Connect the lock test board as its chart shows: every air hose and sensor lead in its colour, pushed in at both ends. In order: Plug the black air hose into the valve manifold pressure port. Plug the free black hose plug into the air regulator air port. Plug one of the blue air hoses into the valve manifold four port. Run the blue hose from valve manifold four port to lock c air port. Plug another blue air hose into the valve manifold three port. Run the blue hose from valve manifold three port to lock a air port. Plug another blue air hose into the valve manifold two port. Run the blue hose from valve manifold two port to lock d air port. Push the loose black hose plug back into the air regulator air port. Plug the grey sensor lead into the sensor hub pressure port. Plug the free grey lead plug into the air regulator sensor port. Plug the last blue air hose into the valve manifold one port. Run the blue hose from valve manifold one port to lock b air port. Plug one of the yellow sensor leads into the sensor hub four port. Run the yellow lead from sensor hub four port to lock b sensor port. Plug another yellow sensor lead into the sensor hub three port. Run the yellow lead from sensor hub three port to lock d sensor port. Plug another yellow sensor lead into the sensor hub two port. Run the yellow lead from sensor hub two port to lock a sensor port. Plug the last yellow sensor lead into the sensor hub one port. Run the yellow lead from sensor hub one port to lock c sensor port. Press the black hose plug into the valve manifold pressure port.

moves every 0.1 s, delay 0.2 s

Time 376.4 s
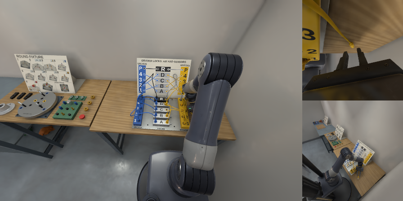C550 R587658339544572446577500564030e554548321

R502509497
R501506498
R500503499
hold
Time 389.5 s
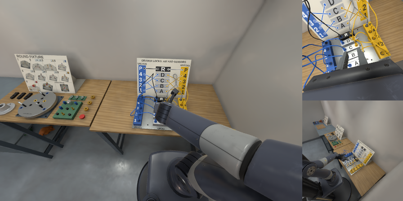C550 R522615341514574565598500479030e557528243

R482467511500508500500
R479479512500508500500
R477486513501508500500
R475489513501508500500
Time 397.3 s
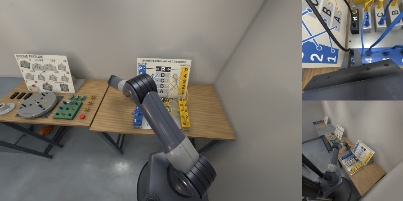C550 R483650384566574513519501402012e494567320

hold
R500496499
R498491499
R493483498
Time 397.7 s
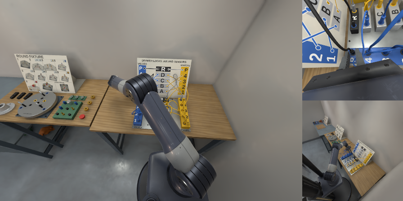C550 R483651384566574513519500402020e494566320

R488473497500499500500
R482466495500495500500
R477463493500490500500
R474464490500485500500
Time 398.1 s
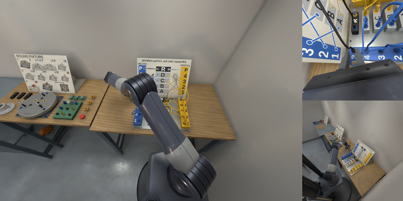C550 R478640383565574515522500402020e493563317

R474467486500481500500
R475470482500479500510
R476473479500479500500
R478476479500479500500
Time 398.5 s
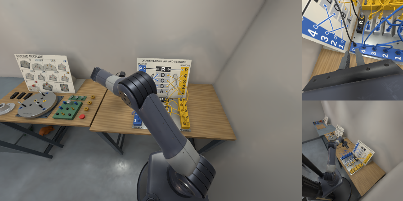C550 R466626377559574532548500412021e493554306

R479477479500480500500
R483481483500484500500
R488487488500488500500
R494492493500493500500
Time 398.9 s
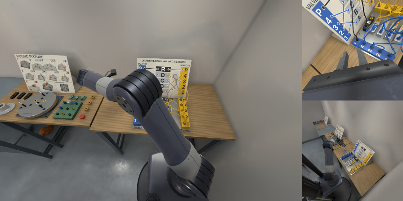C550 R456616368546574549572500431030e496546296

R499497497
R500499499
hold
hold
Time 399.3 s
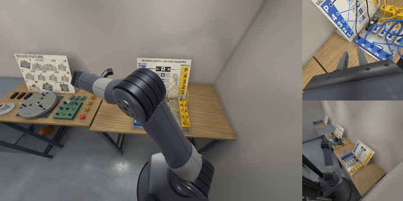C550 R455614367544574550575500434030e497544293

hold
hold
hold
hold
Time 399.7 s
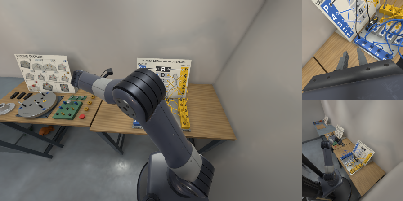C550 R455614367544574550575500434030e497544293

hold
hold
hold
hold
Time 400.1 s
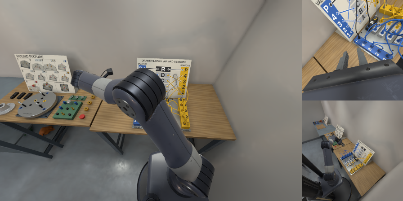C550 R455614367544574550575500434030e497544293

done
